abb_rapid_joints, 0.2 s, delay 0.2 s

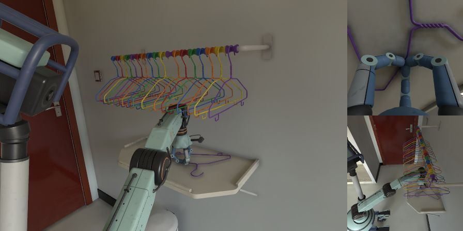R joints -23 44 26 -8 95 -155, 629 224 3, 4 -3 -100, -100 6 -5, 1, tips 0 -10 132, 6 5 133, -7 5 133. Torso joints 22. Base. Camera -98 -311 490, 75 60 -27, 61 -79 -7
MoveAbsJ [-22.9,43.9,26.1,-8.1,95.3,-155.2], vmax, fine, tool0;
g_MoveTo 1.4;
Set_thumb [0.0,-9.8,132.4];
Set_index [6.5,4.7,133.1];
Set_middle [-6.7,4.8,132.7];
Set_torso [22.2];
Set_base [0.0,0.0,0.0];

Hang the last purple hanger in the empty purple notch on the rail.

MoveAbsJ [-27.9,44.8,25.3,-20.6,89.1,-140.7], vmax, fine, tool0;
g_MoveTo 0.6;
Set_thumb [0.0,-6.7,130.5];
Set_index [2.3,1.6,129.4];
Set_middle [-2.7,1.8,129.3];
